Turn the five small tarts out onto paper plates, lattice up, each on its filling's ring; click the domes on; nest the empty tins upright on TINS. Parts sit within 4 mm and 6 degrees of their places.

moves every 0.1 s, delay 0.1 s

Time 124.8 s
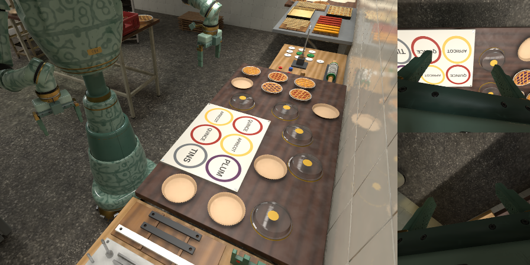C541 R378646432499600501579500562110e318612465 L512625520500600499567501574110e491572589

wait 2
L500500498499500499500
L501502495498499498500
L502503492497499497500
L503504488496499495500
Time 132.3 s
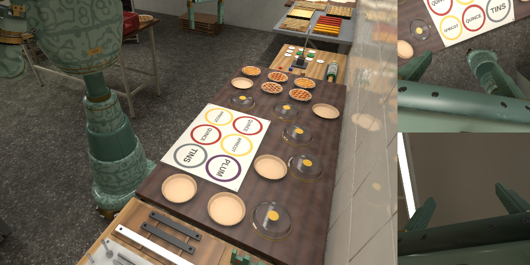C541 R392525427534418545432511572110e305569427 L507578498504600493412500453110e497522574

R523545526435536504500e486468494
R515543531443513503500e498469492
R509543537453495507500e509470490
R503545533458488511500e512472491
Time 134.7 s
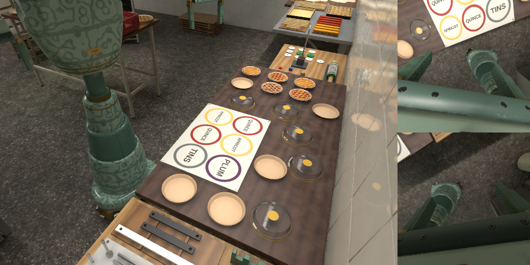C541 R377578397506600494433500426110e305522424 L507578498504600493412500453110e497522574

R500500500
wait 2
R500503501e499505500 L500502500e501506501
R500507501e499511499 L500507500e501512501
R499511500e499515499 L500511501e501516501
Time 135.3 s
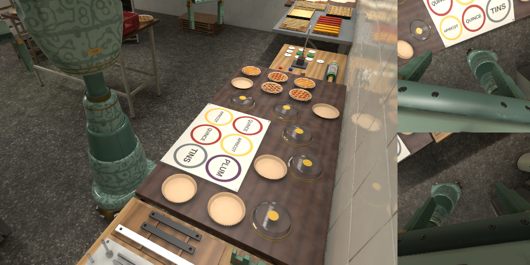C541 R377580397506600494433500426110e305524424 L507580498504600492412500453110e497524574

R499514500e499518499 L500514501e501518501
R500517500e500522499 L500517500e501522500
R500520500e500525498 L499520500e502525500
R500524500e499526498 L499524500e502526500
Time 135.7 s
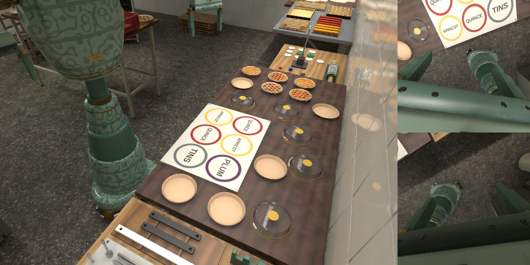C541 R377588396506600494433500426110e305533423 L507588498504600493412500453110e498534574

R500527501e499526498 L500527500e502526500
R500525500e499526498 L500526500e502526500
R500521500e500524498 L500521500e502524500
R499520501e499522498 L499519501e502523500
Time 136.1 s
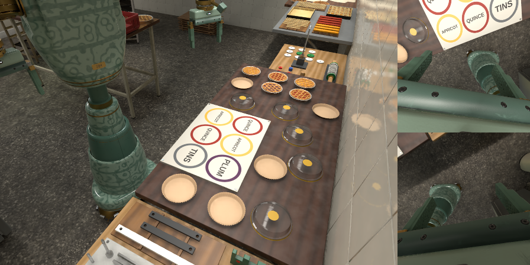C541 R377599396506600494433500426110e305545422 L507599497504600492412500453110e499545574

R499517501e499519499 L499517501e502520500
R500516500e500519499 L500516500e501519500
R500520500e500523498 L500520500e502522500
R500520500e500523498 L500520500e502522500
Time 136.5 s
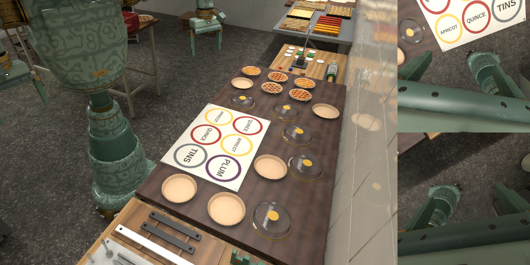C541 R377607396506600494433500426110e305554421 L507607498504600492412500453110e499554574

R500520500e500523498 L500520500e502522500
R499521500e500524498 L499521501e502524500
R499522500e500525497 L499522501e502525499
R500522501e500525497 L500523500e503526499
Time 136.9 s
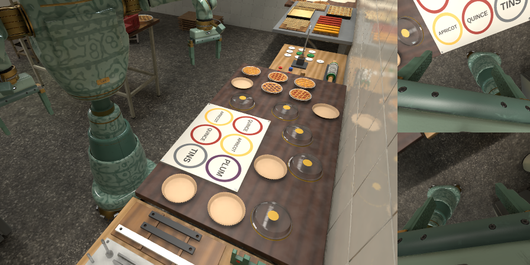C541 R377616396506600494433500426110e304564420 L507616498504600493412500453110e500565574

R500521500e500524497 L501521500e503524499
R500518500e500520497 L500518500e502520499
R499516501e500517498 L499515500e502517499
R499515501e500517498 L499515501e502518499
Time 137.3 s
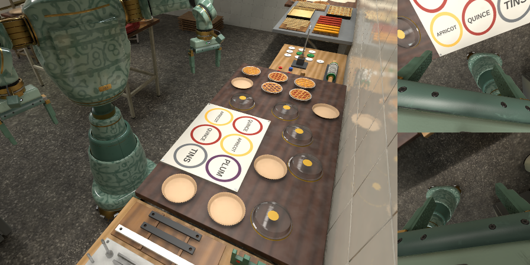C541 R377625396506600494433500426110e304573419 L507625497504600492412500453110e502574574

R500519500e500522497 L500519501e503522500
R500518500e501522497 L500518500e503521499
R500517500e500520497 L500517500e503519499
R499516500e500518497 L500516500e502518499
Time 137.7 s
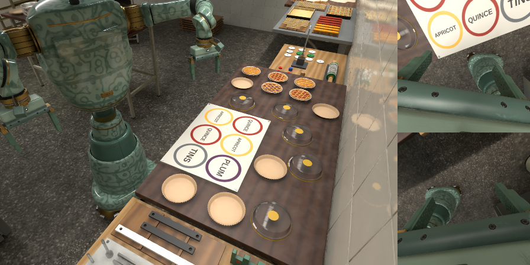C541 R377632396506600494433500426110e304582418 L507632497504600492412500453110e503583574

R499515501e500517497 L500515501e502517499
R500515501e501517497 L500515501e503518499
R500518500e501521497 L499518500e503522499
R500520500e500524496 L499520500e504524499
